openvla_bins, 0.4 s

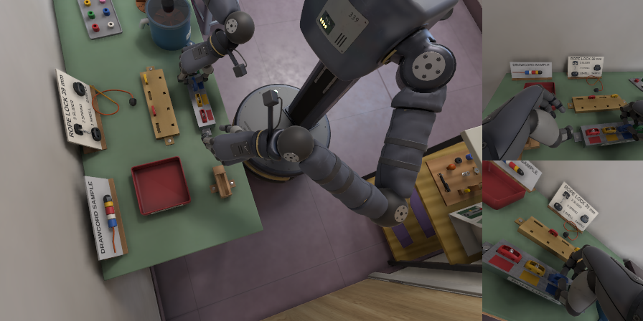R -140 -228 861, -21 30 93, -95 18 -27, 0, tips 18 36 106, 19 53 108, 6 45 62, -10 43 56, -22 42 51. L -64 -71 728, -40 -34 85, 88 -40 25, 16, tips 15 -26 124, 15 -69 126, 6 -44 74, -10 -40 66, -21 -39 59. Base. Camera 812, 15 -28 -95

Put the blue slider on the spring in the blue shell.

129 127 125 131 130 124 14 128 122 129 127 134 129 128 128 128 128 128 128 128 128 128 128 128 128 128 128 128 41 128 128 128 128 128 128 128 128 128 128 128 128 128 128 128 128 128 128
